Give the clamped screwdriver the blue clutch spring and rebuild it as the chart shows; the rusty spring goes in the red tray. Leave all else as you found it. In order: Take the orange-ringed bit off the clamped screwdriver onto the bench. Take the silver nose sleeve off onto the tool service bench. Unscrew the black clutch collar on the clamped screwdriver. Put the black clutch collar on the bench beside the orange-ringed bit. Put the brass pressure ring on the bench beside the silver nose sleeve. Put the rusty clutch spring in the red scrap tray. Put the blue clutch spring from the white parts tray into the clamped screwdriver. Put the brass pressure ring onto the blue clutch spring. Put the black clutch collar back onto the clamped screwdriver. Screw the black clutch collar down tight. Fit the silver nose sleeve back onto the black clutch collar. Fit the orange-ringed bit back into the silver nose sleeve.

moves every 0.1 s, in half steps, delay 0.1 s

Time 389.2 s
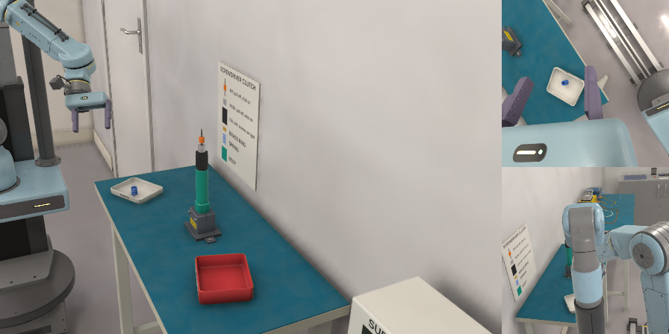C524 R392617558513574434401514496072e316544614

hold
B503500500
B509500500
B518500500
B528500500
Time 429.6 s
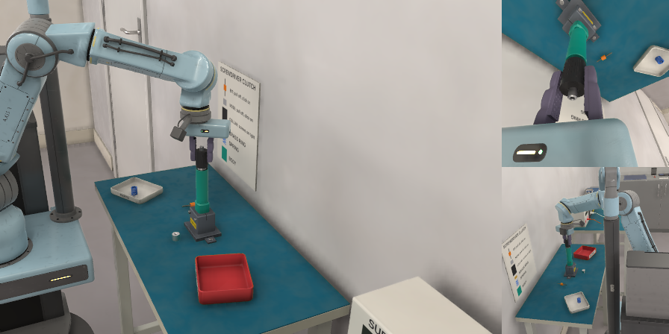C524 R472619521501600499400501500027e392555512

R503492488502402500500
R505492490502404502500
R505492492502416502500
R502492494502436502500
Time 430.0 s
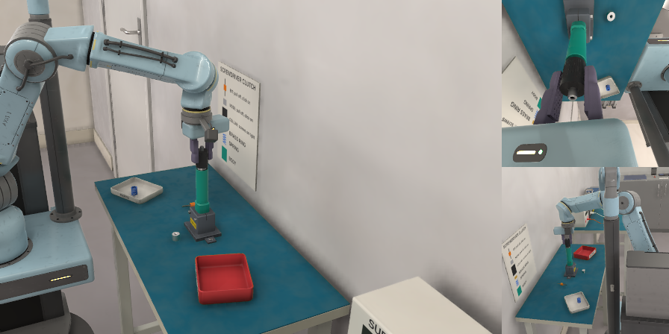C524 R473619519501600499427500432027e393556507

R500492496502464502500
hold
hold
hold
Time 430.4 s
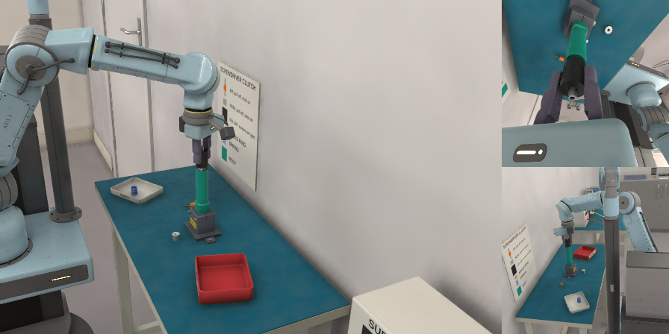C524 R474619518500600499451500413027e394557505

R496496496502502502510
R494498494502506502500
R490498495502528502500
R492502503500554502500
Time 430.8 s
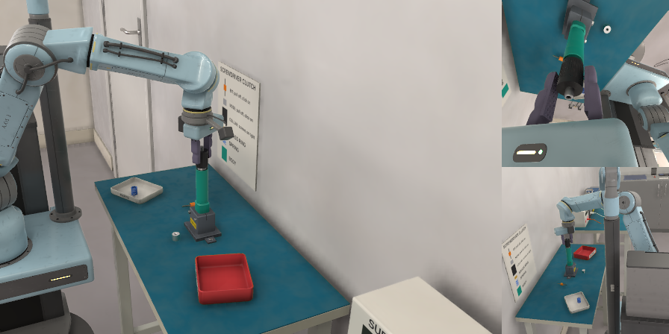C524 R474619517500600500448500415037e394557505

R491502509500578502500
R491502511500594500500
R493500514500600500500
R497500514500600502500
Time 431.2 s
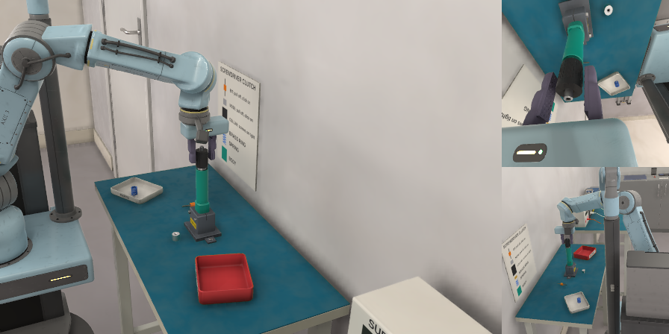C524 R472619519500600500408500461037e392555508

R499500514498600502500
R501500514498600500500
R503500514498600500500
R507500513500600502500
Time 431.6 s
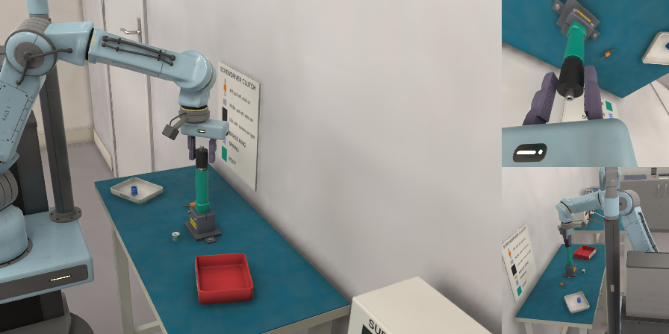C524 R472619522500600500406500535037e392554513

R509500513500602502500
R511500511498602500500
R513500509498604500500
R516500505500606502500
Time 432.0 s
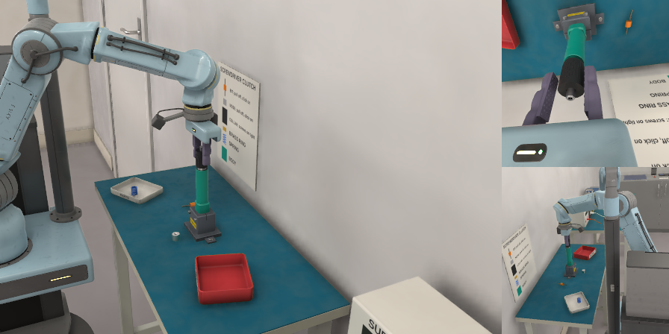C524 R474619525500600500457500590037e393555517

R516500501500606502500
R514500499498606502500e512506525
R514500495498608500500
R515500493498608500500
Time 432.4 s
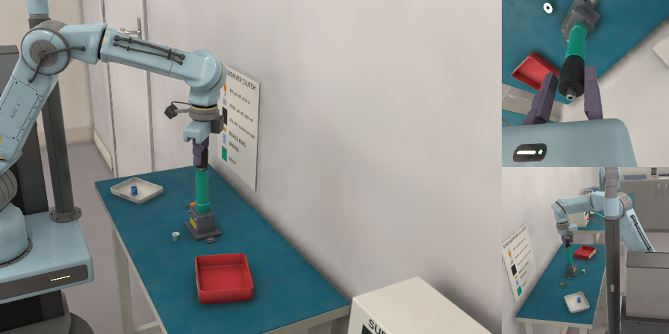C524 R477619525500600500546500589037e397557523

R513500489500610502500
R509500489500610502500
R507502484500610500500
R503500486500606500500
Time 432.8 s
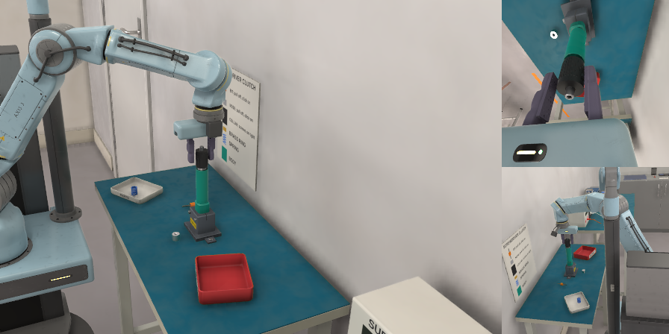C524 R479619522500600500593500536037e399558525

R501500488500588502500
R501500490498566502500
R500500494498536500500
hold
